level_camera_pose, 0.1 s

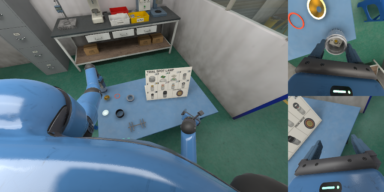R 355 689 262, 50 64 58, 75 1 -66, 94. L -430 754 597, 0 100 2, -97 -1 24, 66. Base. Camera 850, 0 85 53, 100 0 0
R589672316550564558575501434094 L393689399500600502403499524066 B500500500

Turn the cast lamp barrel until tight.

R589673315 L393694399500600501428499569056
